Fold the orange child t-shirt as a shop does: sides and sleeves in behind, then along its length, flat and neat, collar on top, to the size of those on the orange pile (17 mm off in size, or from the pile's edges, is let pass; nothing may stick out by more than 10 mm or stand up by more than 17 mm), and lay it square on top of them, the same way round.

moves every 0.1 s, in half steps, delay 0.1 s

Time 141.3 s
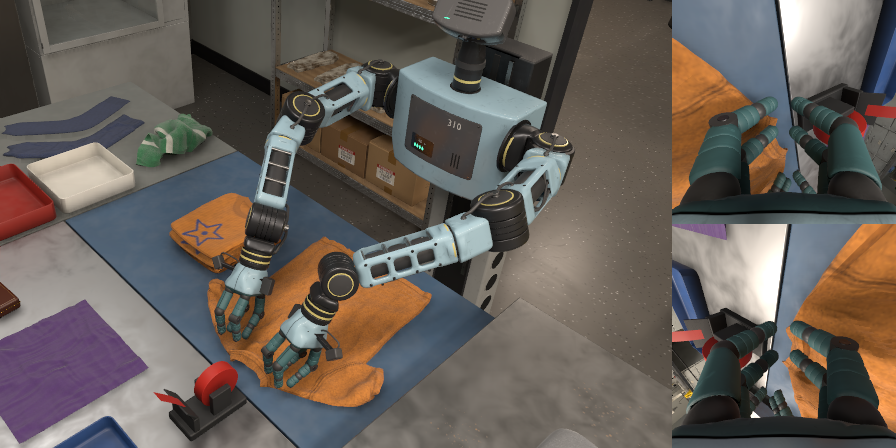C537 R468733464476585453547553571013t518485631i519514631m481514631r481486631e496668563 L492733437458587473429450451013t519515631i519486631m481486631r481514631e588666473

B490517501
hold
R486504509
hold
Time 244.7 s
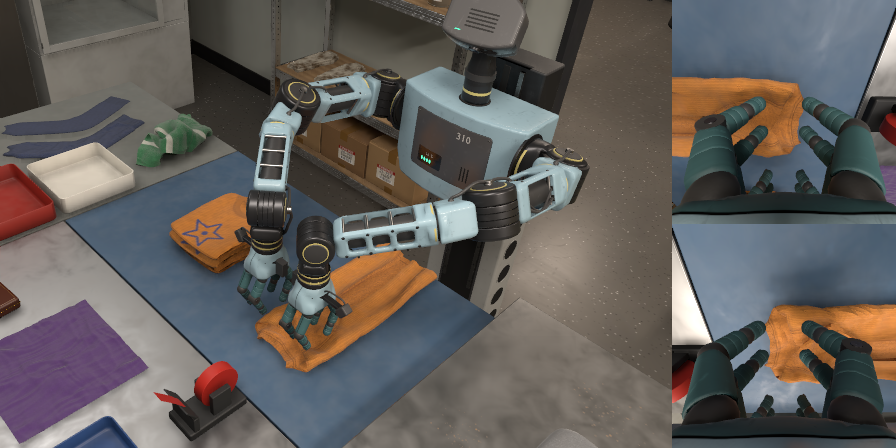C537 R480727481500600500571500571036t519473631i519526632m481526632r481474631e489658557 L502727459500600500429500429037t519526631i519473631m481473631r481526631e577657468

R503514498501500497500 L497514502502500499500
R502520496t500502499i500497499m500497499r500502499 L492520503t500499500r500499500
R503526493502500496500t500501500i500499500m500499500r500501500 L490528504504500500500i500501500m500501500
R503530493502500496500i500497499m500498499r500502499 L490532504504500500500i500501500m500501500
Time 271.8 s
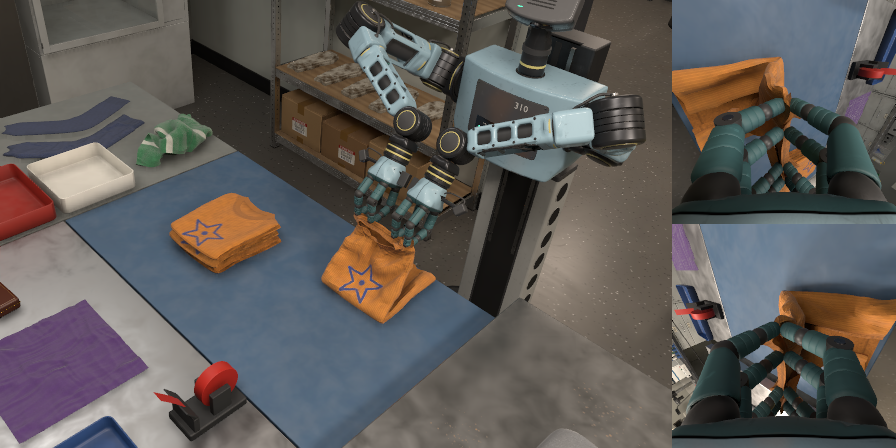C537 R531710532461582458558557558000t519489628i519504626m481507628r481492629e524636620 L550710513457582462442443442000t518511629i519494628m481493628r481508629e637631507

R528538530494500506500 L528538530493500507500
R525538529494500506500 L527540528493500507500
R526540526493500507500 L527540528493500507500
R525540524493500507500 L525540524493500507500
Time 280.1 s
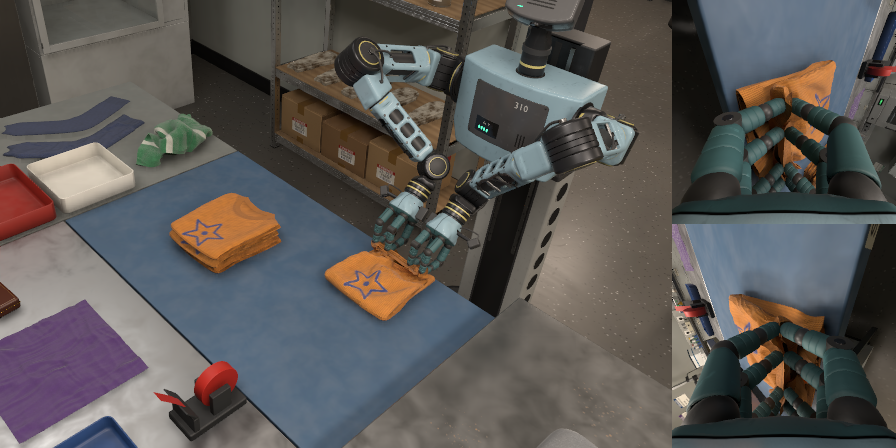C537 R544739545450569447549573548000t519489628i519504626m481507628r481492629e524651606 L563739525446568451451427452000t518511629i519495627m481493628r481508629e621646509

R507502507 L509500506
R508502509 L510502508
R511502510 L510502508
R511502510 L511504510
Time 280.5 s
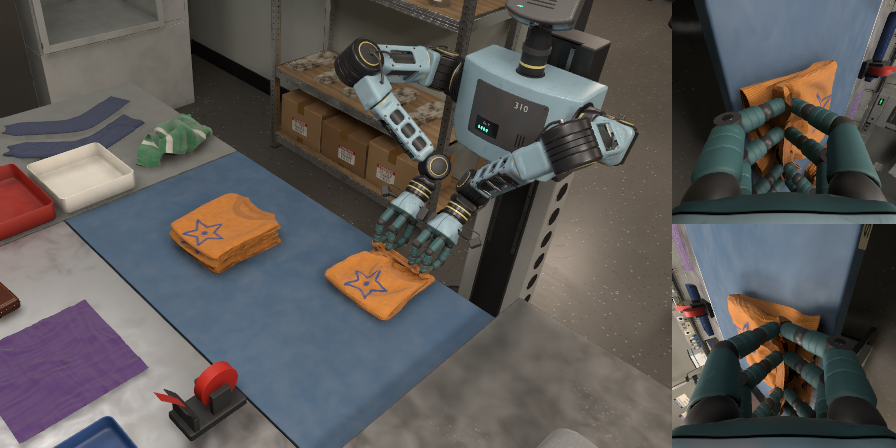C537 R545740545450568447549573548000t519489628i519504626m481507628r481492629e524652605 L564739526446568451451427452000t518511629i519495627m481493628r481508629e621646509

R511502510 L511504510
R508502509 L510502508
R508502509 L508502509
R507502507 L507502507
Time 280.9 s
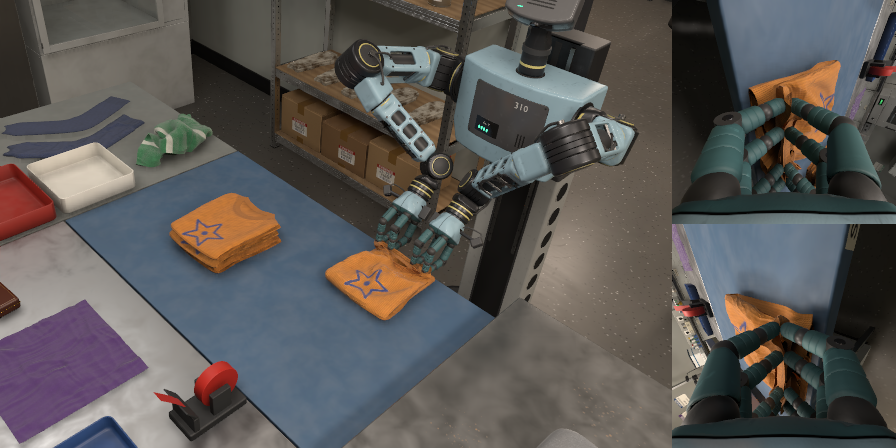C537 R546740547450568447549573548000t519489628i519504626m481507628r481492629e524653605 L565740528446568451451427452000t518511629i519495627m481493628r481508629e621647509

R506502506
L505500504
hold
Ri500471478
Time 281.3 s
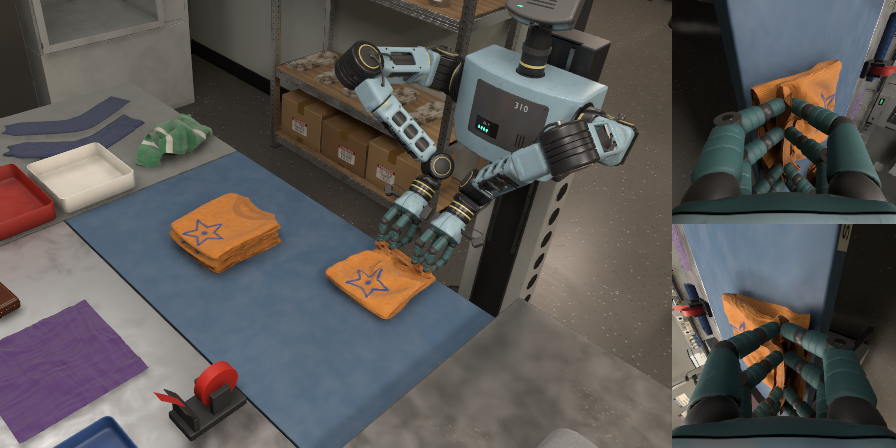C537 R547741548450568447549573548000t519489628i519504626m481507628r481492629e524653605 L566740528446568451451427452000t518511629i519495627m481493628r481508629e620647509

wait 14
R501498502 L500498500
R501496502 Lt500476486i500531477m500532477r500466475
R500494500 L500496500t500477487i500529479m500530479r500467477
R500494500i500472479r500534475 L500494500t500478488i500528480m500529480r500468478
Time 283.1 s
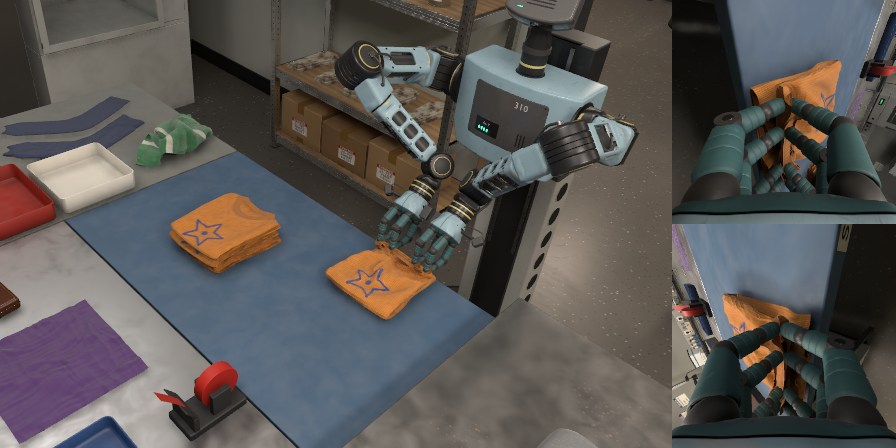C537 R547740548450569447549573548000t519489628i519504626m481507628r481492629e524653605 L566740528446568451451427452000t518511629i519495627m481493628r481508629e620647509

R500494500t500517492i500479487m500476485r500527483 L500492500t500483492i500521487m500522487r500476485
R500494500t500506499i500496499m500493497r500509496 Lt500494498i500505498m500507497r500492496
Rt500497502i500509504m500506503r500496502 Lt500503502i500492504m500494503r500505502
R503496501t500495502i500512504m500509503r500493502 Lt500505502i500489504m500491503r500508502
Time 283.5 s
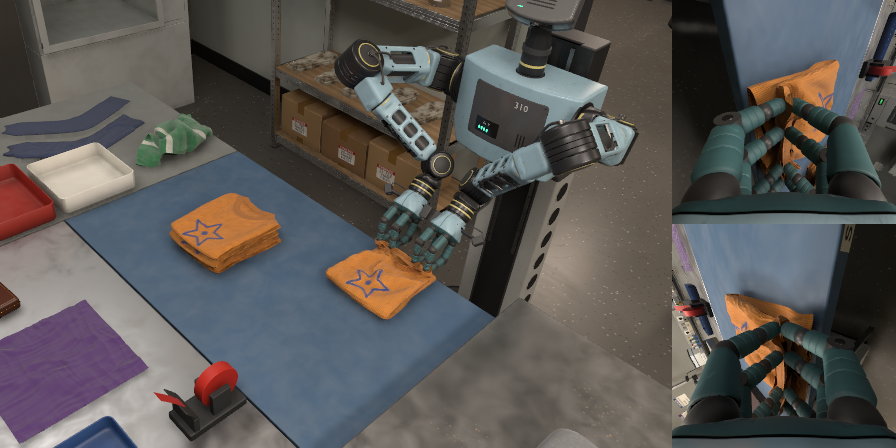C537 R547740548450569447549573548000t519489629i519505627m481507628r481491629e524652605 L566739528446568451451427452001t518511629i519494628m481492628r481508629e621647509

R505496504502500499500t500494502i500513504m500510503r500491502 L505496504502500499500i500489504m500490504r500509503
R510496508503500498500i500507502m500507502r500494501 L510496508505500497500i500493502m500494502r500506502
R516496514506500494500i500502501m500503501e502490503 L516496514506500494500i500498500r500502500e506488501
R519496519507500493500 L518496517507500493500r500501500
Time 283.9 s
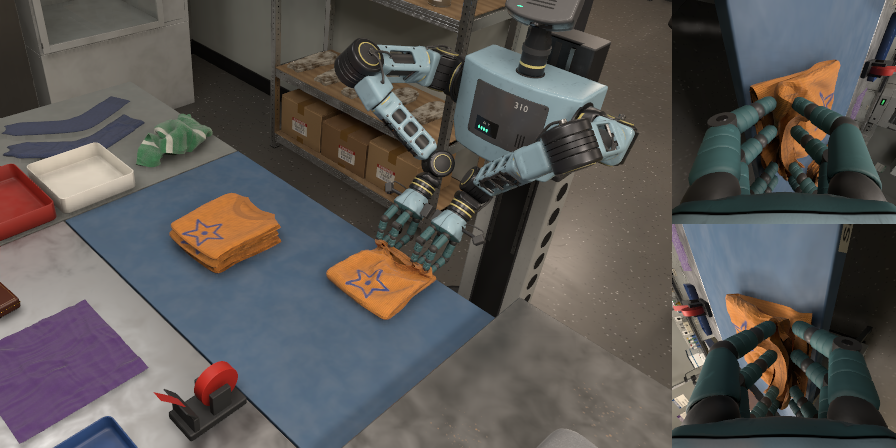C537 R548739548451570448549572549016t519484631i519517631m481516631r481484631e524652605 L567739529447570452450428451016t518516631i519484632m481484632r481516632e621646509

R519496519509500492500 L519496519507500493500
R518496517509500492500 L518494517509500492500
R513492513510500489500 L513492513510500489500
R508488509511500488500 L508488509511500488500
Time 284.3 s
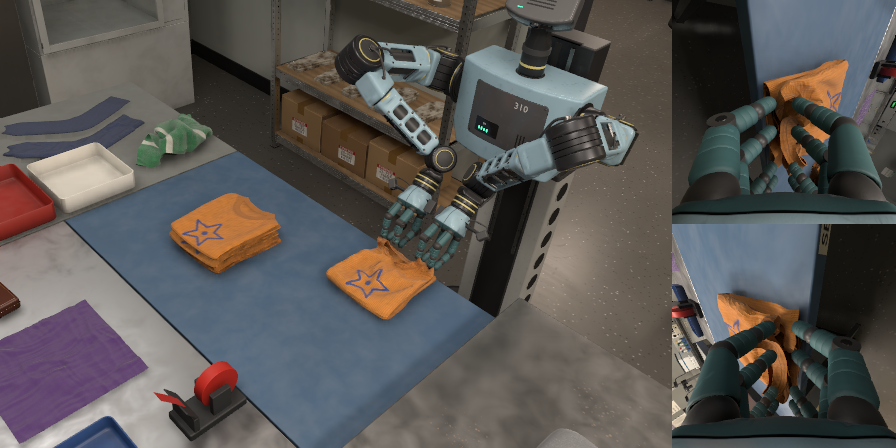C537 R551739551454574451553567552016t519484631i519516631m481516631r481484631e524650606 L570739532450574455447433448016t518516631i519484631m481484632r481516631e622644509

R506482506513500487500 L506482506511500488500
R505476504513500487500 L505476504513500487500
R504474502511500488500 L504474502511500488500
R504474502510500489500 L504474502510500489500
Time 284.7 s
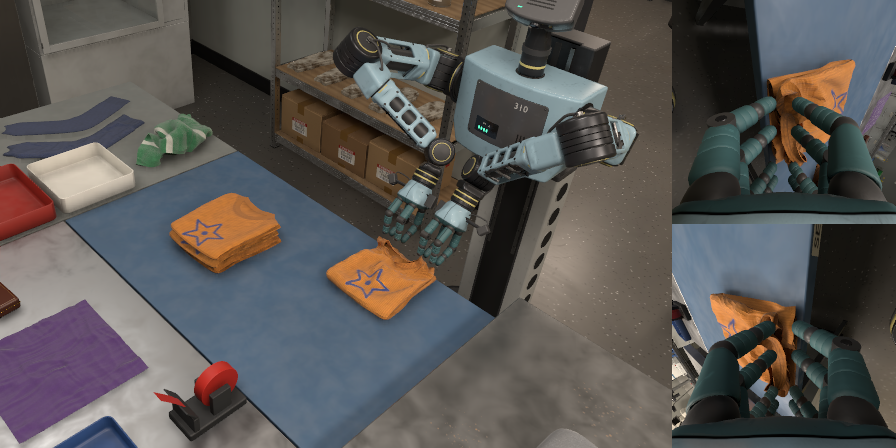C537 R552736552460581457557559557016t519484631i519516631m481516631r481484631e523648610 L571736533456580460443441444016t518516631i519484631m481484632r481516631e626642507

R503478501507500493500e497476518 L502478503509500492500
R503482501506500494500 L501482502506500494500
L501488502505500497500
hold
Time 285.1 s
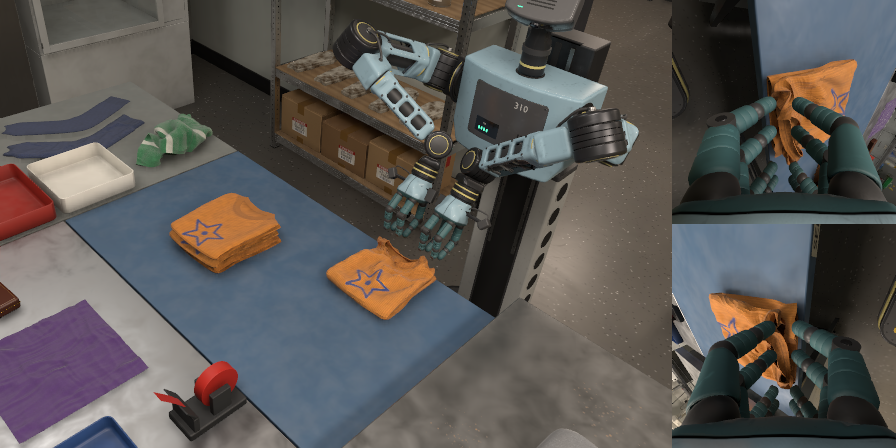C537 R552733552464584460560554559016t519484631i519516631m481516631r481484631e522644613 L571733533460584464440446441016t518516631i519484631m481484632r481516631e630639506

hold
R501498502
L501500502
Le496496505
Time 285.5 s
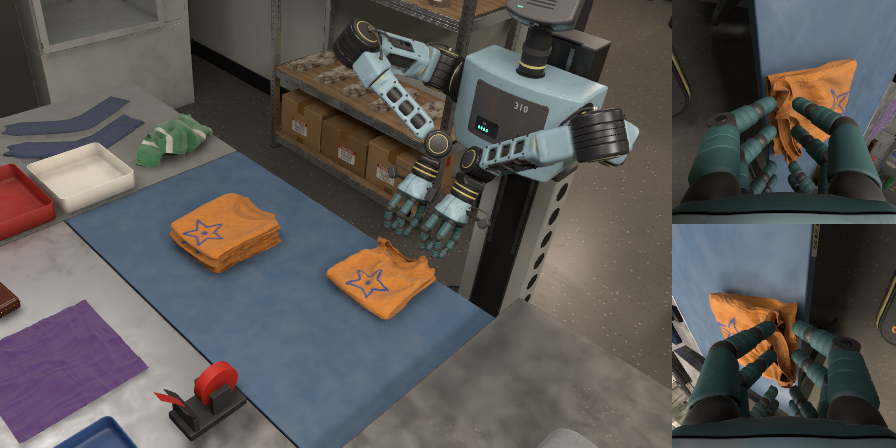C537 R552732552464585461560553560016t519484631i519516631m481516631r481484631e522644614 L571732533460585465440447440016t518516631i519484631m481484632r481516631e631638506

hold
hold
hold
R497496495502500496500 L498496497502500496500
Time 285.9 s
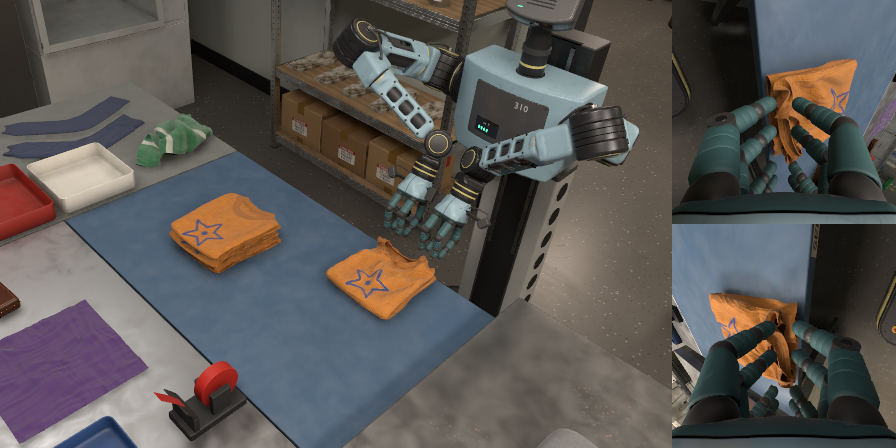C537 R552732552464585461560553559016t519484631i519516631m481516631r481484631e522643614 L571732533460585465440447440016t518516631i519484631m481484632r481516631e630637507

R492492491506500494500i500501500 L494492490506500494500t500501500i500499500
R485488484508500490500 L485488484509500492500
R479484478510500486500t500499500m500501500r500499500 L481484477514500489500t500501500m500499500r500501500
R473484472514498481500 L475484471518500487500i500499500
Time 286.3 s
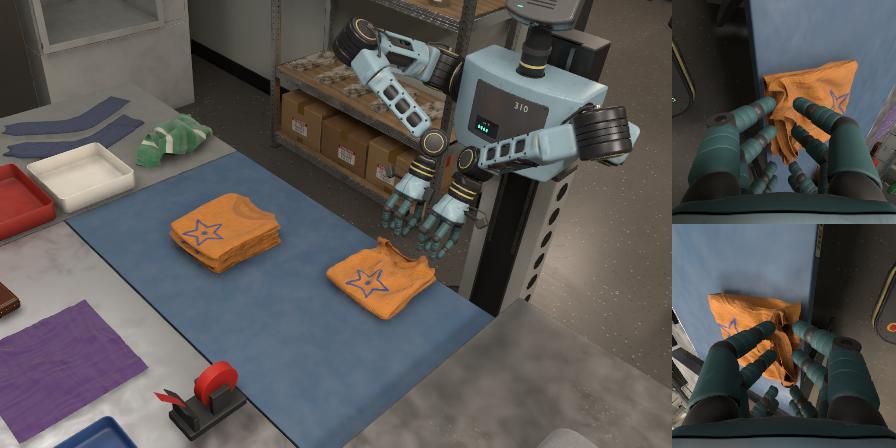C537 R550731551467587464562549561017t519484631i519517631m481516631r481484631e522643615 L569731531463587468438451439017t518517631i519483631m481484632r481516631e632637506

R469484470518498479500t500499500i500501500r500498500 L471484469520502483500t500501500i500499500r500502500
R468486468518498477500t500499500m500501500r500499500 L470486467522502482500i500499500
R471488469518498477500t500499500i500502500m500501500r500499500 L470488467524502482500t500501500i500499500m500499500
R472492470518500477500 L472492470524502482500i500499500
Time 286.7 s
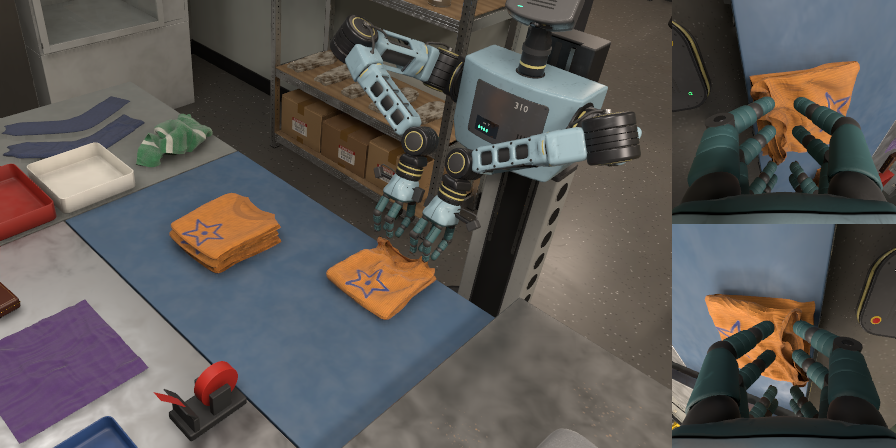C537 R545729546478594473567535566019t519482631i519517631m481517631r481482631e521643618 L565729526472594478433465434019t518518631i519483631m481483632r481518631e635638503

R473494472517500478500t500499500m500501500r500499500 L473494472524502482500t500501500i500499500m500498500r500501500
R474498474518500477500 L474498474523500481500
R474502474518500477500 L474502474523500481500
R474512474521500477500 L474510474522500479500
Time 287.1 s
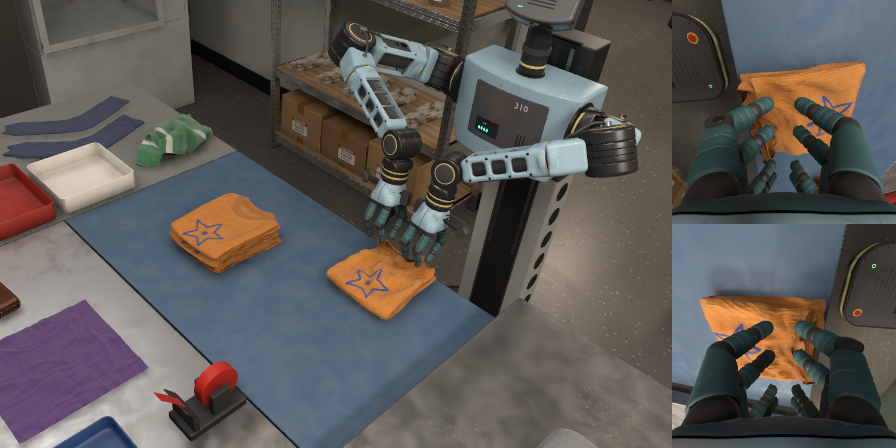C537 R541728541492598483570518569021t519481631i519519631m481518632r481481631e520647617 L560728521483598492430482431021t518519631i519482631m481481632r481519631e635643501

R474520474521500477500 L474520474522500479500i500499500
R478528476523500476500 L478530476522500479500
R480534480521500477500 L480536480522500479500
R487538487519500481500 L487538487519500481500
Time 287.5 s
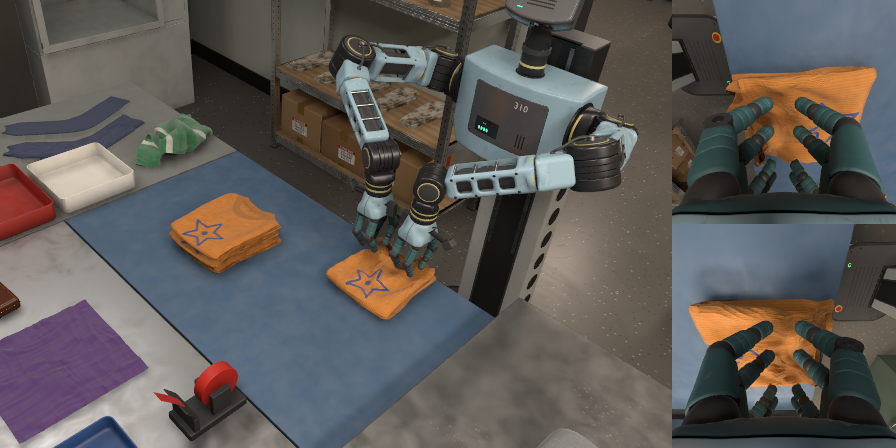C537 R537732537506600496571499570021t519481631i519519631m481519632r481481631e520653612 L556732517496600505429501430022t518519631i519481631m481481632r481519631e630650501

R493538493513500487500 L494538494515500486500
R499536498 L499536498
R501534502 L503534501
R503528501 L503528501
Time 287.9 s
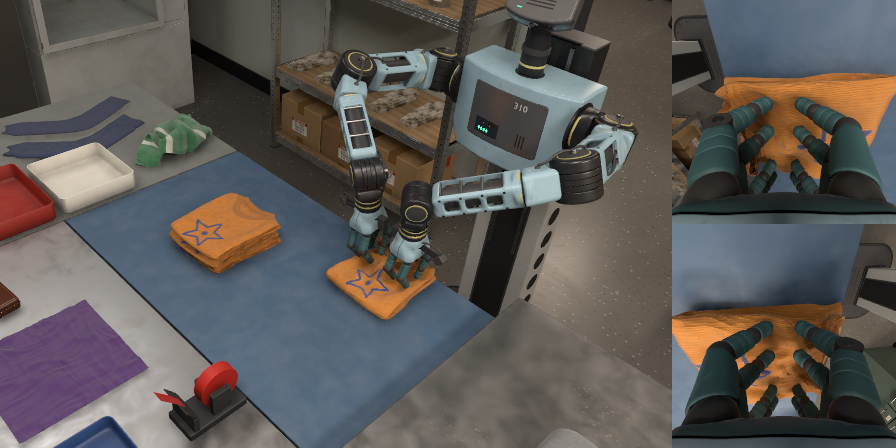C537 R535738535513599504571488570021t519481631i519519631m481519632r481481631e522660606 L555738516504599514429512430022t518519631i519481631m481481632r481519631e625658502

R503522501 L501520502498500501500
R501512502 L501512502
hold
hold
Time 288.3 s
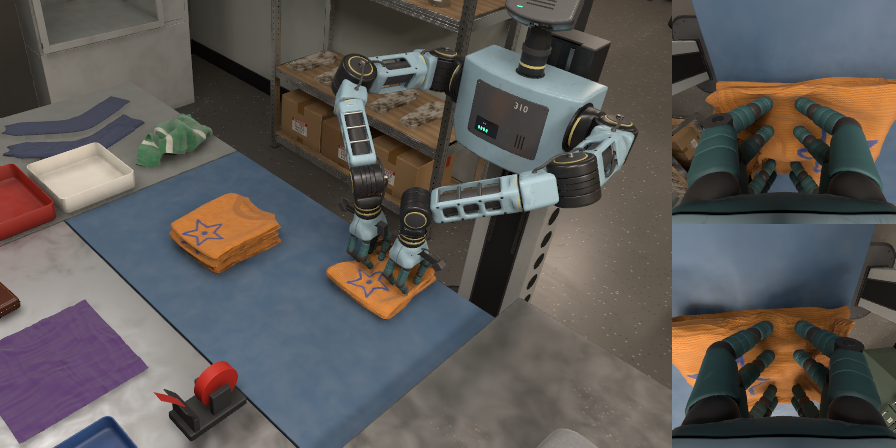C537 R535742535513599504571488570021t519481631i519519631m481518632r481481631e522662606 L555742516504599513429512430022t518519631i519481631m481481632r481519631e624660502

hold
Lt500501500
hold
Rt500498500i500502500m500502500r500498500 Lt500503500i500498500m500498500r500503500
R504502502 L504500502
R506502506498500501500t500495500i500504500m500505500r500495500 L505502504t501506499i500496500m500496499r500506499
R507502507497500502500r500496500 L506502506497500502500r500506499
